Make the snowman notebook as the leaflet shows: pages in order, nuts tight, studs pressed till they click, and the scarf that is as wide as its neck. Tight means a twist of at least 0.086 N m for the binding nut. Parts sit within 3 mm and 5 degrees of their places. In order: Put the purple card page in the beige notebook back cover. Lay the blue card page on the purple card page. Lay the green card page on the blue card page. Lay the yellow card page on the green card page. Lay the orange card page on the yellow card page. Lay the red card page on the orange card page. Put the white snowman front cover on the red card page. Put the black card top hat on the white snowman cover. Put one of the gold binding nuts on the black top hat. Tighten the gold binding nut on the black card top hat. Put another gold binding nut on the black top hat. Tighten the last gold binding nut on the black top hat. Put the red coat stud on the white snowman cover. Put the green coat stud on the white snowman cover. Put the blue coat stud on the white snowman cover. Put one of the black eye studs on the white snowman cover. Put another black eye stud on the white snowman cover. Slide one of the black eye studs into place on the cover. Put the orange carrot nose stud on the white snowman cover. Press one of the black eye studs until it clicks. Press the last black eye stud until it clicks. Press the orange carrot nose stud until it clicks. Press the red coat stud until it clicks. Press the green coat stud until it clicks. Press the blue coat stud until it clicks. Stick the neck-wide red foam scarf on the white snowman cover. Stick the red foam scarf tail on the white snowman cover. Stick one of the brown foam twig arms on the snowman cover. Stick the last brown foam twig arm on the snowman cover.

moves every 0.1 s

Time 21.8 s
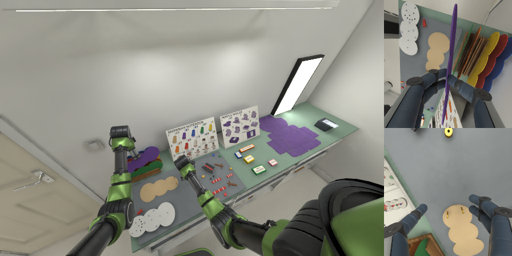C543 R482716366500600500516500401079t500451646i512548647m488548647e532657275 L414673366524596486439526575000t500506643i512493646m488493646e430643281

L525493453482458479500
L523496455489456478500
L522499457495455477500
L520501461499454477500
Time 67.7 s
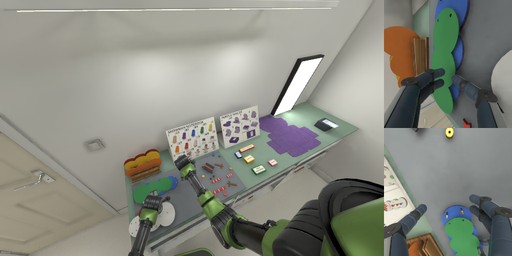C543 R483716366500600500518500402081t500451645i512548647m488548647e533657276 L439728330471567568527574438012t500516645i512486646m488486647e441662219

R500499499 L506475483486509495500t500497500i500503500m500502500
R496500497500499500500 L499462494488519497500t500496499i500503499m500503499
R489502494500498500500 L491453507489529499500t500497500i500502500m500502500
R478505489500495500500 L483447520491539500500t500496498i500503499m500504499
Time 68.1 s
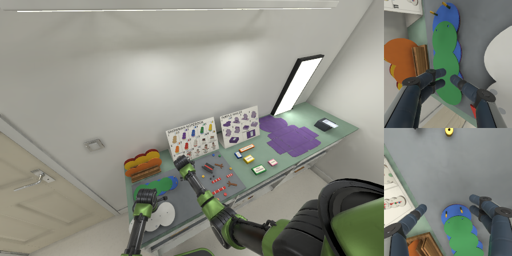C543 R481716366500600500519500402081t500451645i512548647m488548647e532657276 L439717329486577563515564425007t500512645i512488646m488488646e442662220

R467508485500492500500 L478446528492545502500t500500501i500500501m500500501
R459510481500490500500 L475449533493549505500t500497499i500502499m500502499
R454511479500488500500 L474454535493551508500t500502501i500499501m500499501
R453510478500488500500 L474461536492552511500m500499500
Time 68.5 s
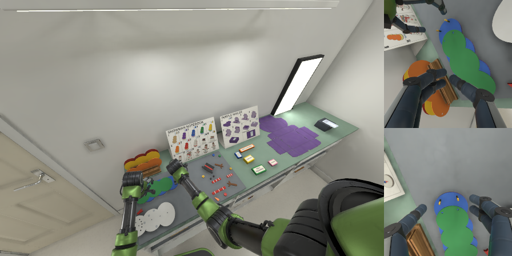C543 R468720360500600500529500404081t500451645i512548647m488548647e529656276 L432702339514581557471558424005t500511645i512489646m488489646e441662234

R455510479500489500500 L474469537490554514500t500502501i500499501
R464508482500491500500 L474477539487555515500
R474506487500493500500 L475484540485556516500
R485503492 L475490540485556517500
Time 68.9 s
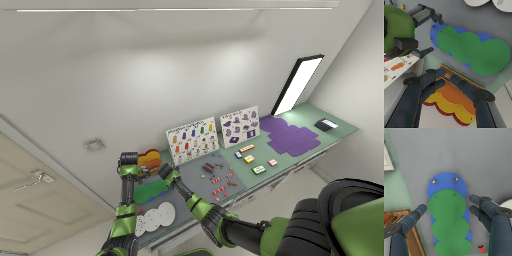C543 R457722355501600500538500408081t500451645i512548647m488548647e524654277 L424696351528591532425541449007t500513646i512488647m488488646e437657256

L475495540487556518500
L476499539491557519500
L476502539495558519500
L476505539500558518500
